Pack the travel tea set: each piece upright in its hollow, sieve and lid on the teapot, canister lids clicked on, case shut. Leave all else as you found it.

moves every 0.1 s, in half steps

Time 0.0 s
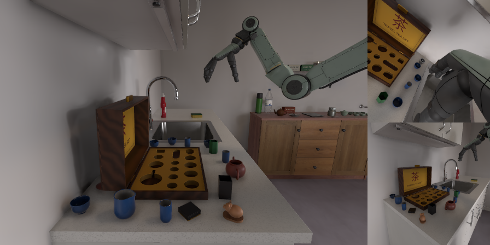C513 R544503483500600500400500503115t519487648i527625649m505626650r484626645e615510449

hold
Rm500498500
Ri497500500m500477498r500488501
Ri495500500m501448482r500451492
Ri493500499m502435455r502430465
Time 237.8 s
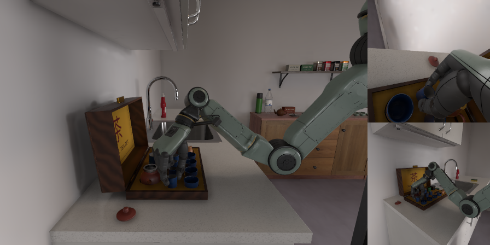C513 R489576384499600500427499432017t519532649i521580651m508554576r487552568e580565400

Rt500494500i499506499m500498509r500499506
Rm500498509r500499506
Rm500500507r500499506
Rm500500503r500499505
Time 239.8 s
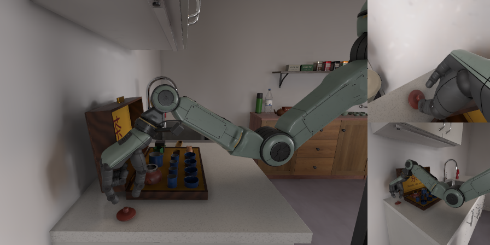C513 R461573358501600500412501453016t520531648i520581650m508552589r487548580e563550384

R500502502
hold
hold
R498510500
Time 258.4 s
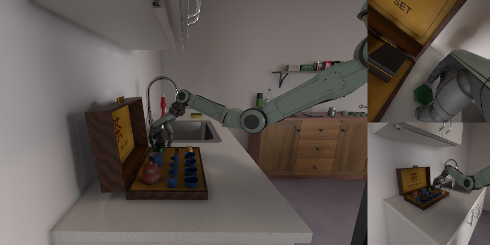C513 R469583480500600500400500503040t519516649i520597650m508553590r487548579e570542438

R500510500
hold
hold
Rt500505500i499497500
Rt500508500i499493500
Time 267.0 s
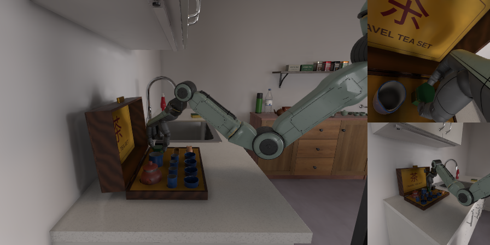C513 R471571439500600497415502552025t519526648i520585649m508555575r487552567e571557410

Rt501494500i500507500m500499504r500499503
Rt501493501i500508501m500498508r500499506
Rt501496501i500505500m500498509r500499506
R500498500m499499509r500499507
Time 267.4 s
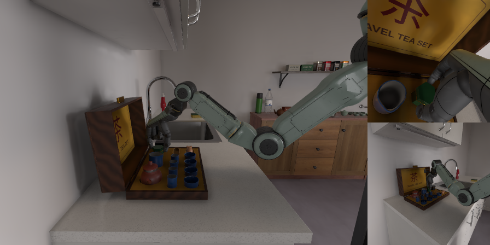C513 R471571439500600496415502552034t519519648i520593650m508552583r487551572e571557410

R500486500r500499506
R500472500m500500504r500498505
R500462500r500499503
R500456498500498500500t500498500i500502500
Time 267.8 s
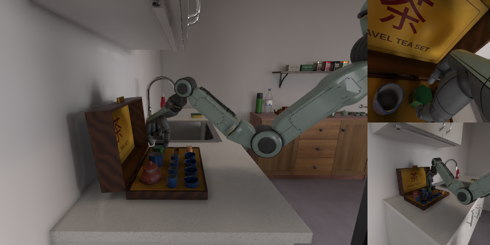C513 R471566439500600496415502552034t520520649i520593649m508552589r487549579e569555411

R501448494508490503500t500494500i500506500m500500501r500500501
R503442490515482509500t500491500i500509500
R505450484519476510500t500491500i500508500
R507462483521472512500
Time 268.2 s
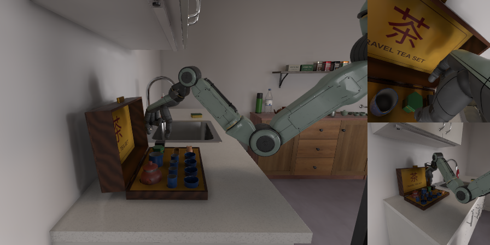C513 R472555438495600504410494544044t519513649i520600650m508552589r487549580e569554410

R507470483521472512500
R507474483521472512500
R505474484521472512500
R507476485521474512500
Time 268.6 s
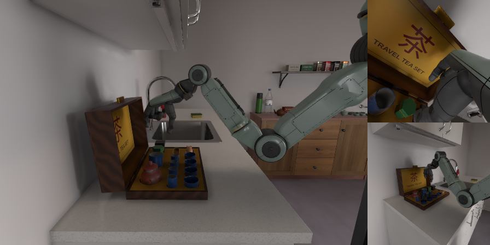C513 R473548434482596520404478518049t519509649i520603649m508552590r487549580e573559408

R507474485521472512500
R505474486521472512500
R503474486521472512500
R503476486521472512500
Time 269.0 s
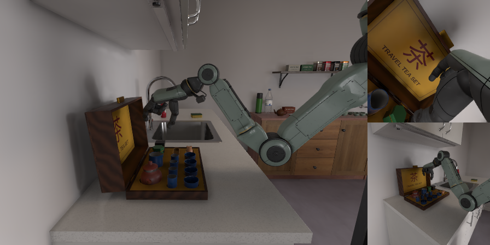C513 R473541431467589530406468493049t519509649i520603649m508552590r487549580e577562407

R501476488521472512500
R499476488521474512500
R497478488521474512500
R497478488521472512500
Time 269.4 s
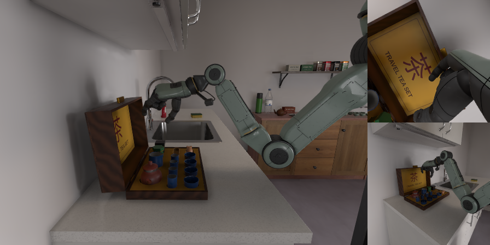C513 R472536429452580537413463468049t519509649i520603649m508552590r487549580e579564408

R495476490521472512500
R491478491521472512500
R489478491521472512500
R489478491521472512500
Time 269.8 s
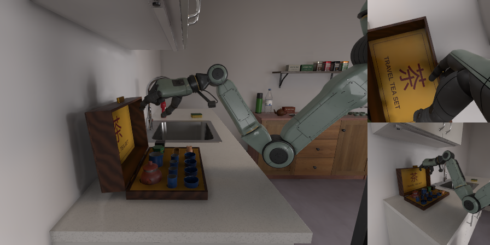C513 R470530427437568537426463444049t519509649i520603649m508552590r487549580e580564410

R487480493521472512500
R485480493521472512500
R483480493521472512500
R481480494521472512500
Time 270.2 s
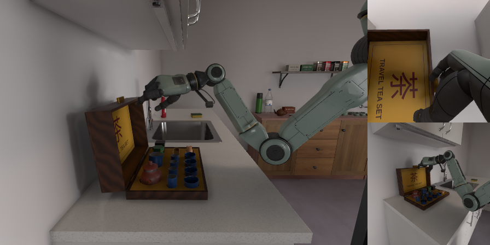C513 R466525425424556533444468424049t519509649i520603649m508552590r487549580e579563413

R480480496521472514500
R478480496521472512500
R478480496521472512500
R478480496521472512500
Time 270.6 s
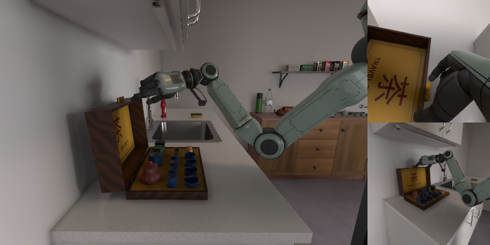C513 R461520423413543523465478409049t519509649i520603649m508552590r487549580e576559417

R478480496521472512500
R478478496521472512500
R478482496521472512500
R478486498521472512500
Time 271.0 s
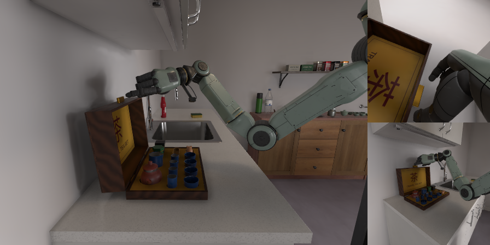C513 R455515422405531510487491401049t519509649i520603649m508552590r487549580e571552422

R484500497517478509500
R490512497510486505500
R494512499504494504500
hold
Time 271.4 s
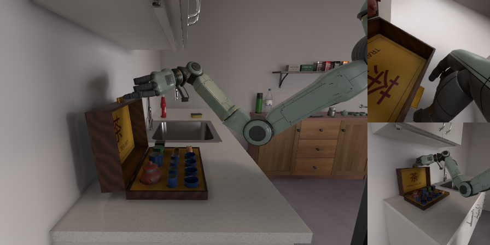C513 R452516421403525501499500400049t519509649i520603649m508552590r487549580e568549424

hold
R502500500
R500502498
R488504499
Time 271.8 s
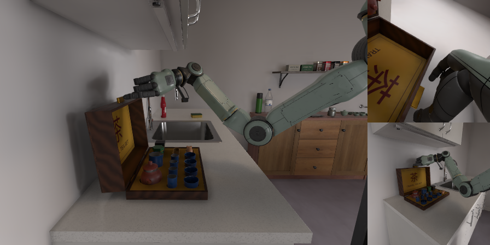C513 R453516421403525501499500400049t519509649i520603649m508552590r487549580e569550424

R478506498
R472508498
R470508499
R474506500
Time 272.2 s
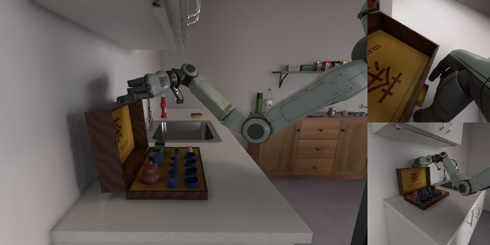C513 R447518420403525501499500400049t519509649i520603649m508552590r487549580e566547423

R482504500
R492502501502500500500
hold
hold
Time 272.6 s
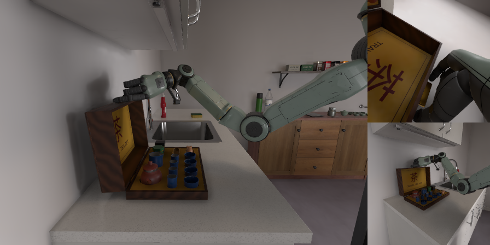C513 R444518421403526501499500400049t519509649i520603649m508552590r487549580e565545423

Rt500504500i500497500
R500500500t500507500i500494500
Rt500510500i500490500
Rt500511500i500489500
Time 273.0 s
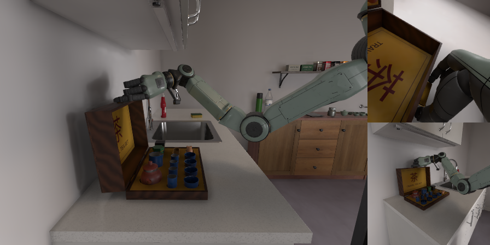C513 R444518421403526501499500400038t519517649i520595650m508552590r487549580e565546423

Rt500511500i500489500
Rt500505500i500501500
Rt500508499i501490499m500500498r500500499
Rt502520496i503479496m500500496r500500496
Rt502528493i504469493
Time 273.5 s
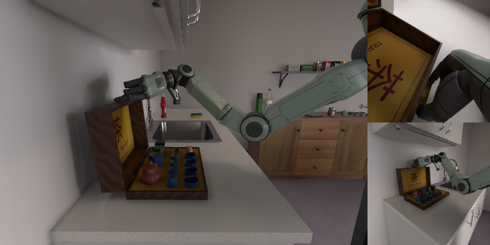C513 R444518421403526501499500400032t519521649i520592650m508552587r487549577e565546423

Rm500500496r500500496
Rt502530493i504468493m500500496r500500497
Rm500500496r500500497
Rm500500496r500500497
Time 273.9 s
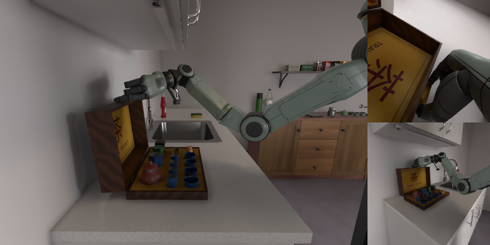C513 R444518420403526501499500400032t519521648i519591650m508552583r487549574e565546423

R502498500m500500496r500501497
R518496500
R538494501m500500497r500501497
R562492501
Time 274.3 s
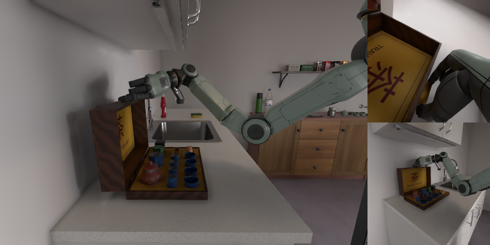C513 R450517420403526501499500400032t519521649i519591650m508552578r487550570e567548423

R580494499i505469492m500501498r500501497
R586500501
R586506501
R584512501m500501499r499501499
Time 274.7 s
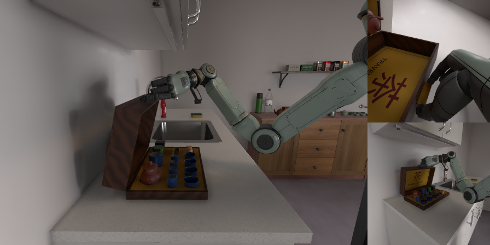C513 R468518420403525501499500400032t519521649i519591650m508553577r487551568e576557423

R584518501
R582526501500500498500
R580530501500498496500
R578536501499498494500
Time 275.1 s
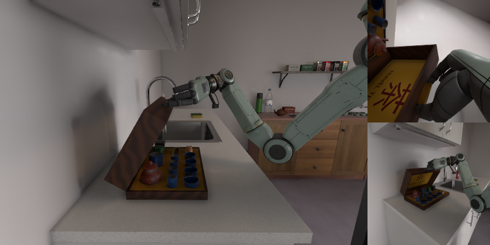C513 R487524420404526501499500400032t519521649i520591650m508554576r486551567e589566422

R574542502499500492500
R570548502501500492500
R568552502501500492500
R562558501499500492500
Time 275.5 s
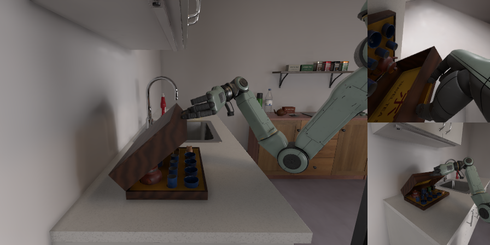C513 R500533420405531501499500400032t520521649i520591650m508554576r486551567e601574418

R558562501499500492500
R554566501501500492500
R548568502501500492500
R538564503499500492500
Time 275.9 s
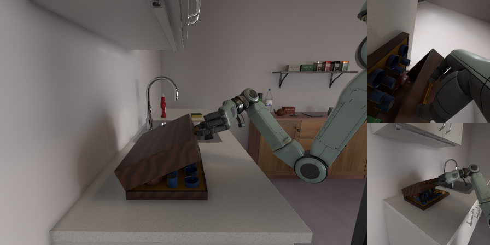C513 R514549420407536501499500400032t520521649i520591650m508554576r486551567e615580411

R530556503499500494500
R524552502501500494500
R520548502501500494500
R516546503
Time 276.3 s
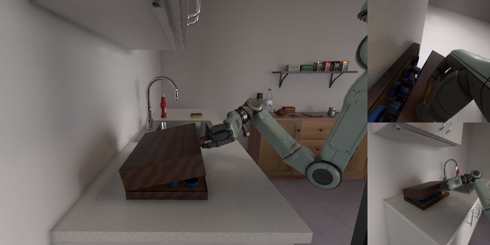C513 R519561420408539501499500400032t520521649i520591650m508554576r486551567e623583406

R514546503500500496500
R510536503500500496500
R506526503502500496500
R504522504502500496500
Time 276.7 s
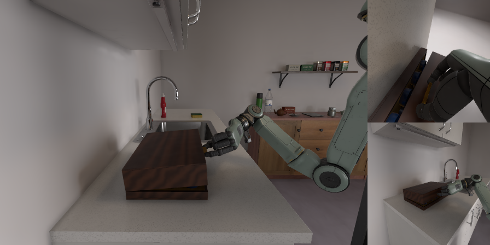C513 R521568420409541501499500400032t520521648i520591650m508554576r486551567e627584402

R504520502
R502514502500500498500
R502508504
R500504504
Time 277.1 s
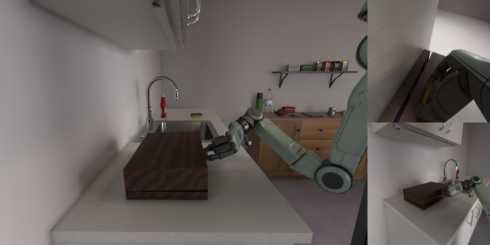C513 R521571420409541500499500400032t520521648i520591650m508554576r486551567e629584401

R500504502
R500506502
R500506504
R500504504
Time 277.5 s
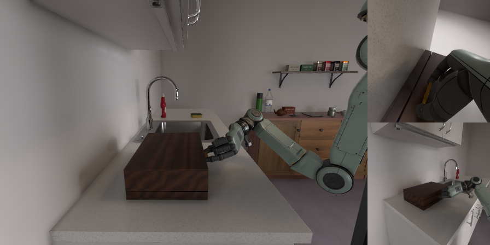C513 R521572420409541500499500400032t520521648i520591650m508554576r486551567e629584401

R500504502500500498500
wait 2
R500500502
hold
Rt501523496i503476495
Rt500508499i501492499
Rt500499500i500501500
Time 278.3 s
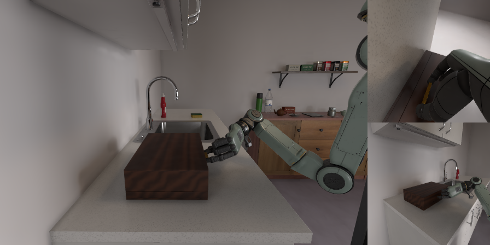C513 R522573420409542500499500400033t520521649i520592650m508554576r486551567e629584401

hold
Rt500499500
Rt500499500i500499500
Rt500497500i500502500
Rt500493500i500506500m500499504r500499504
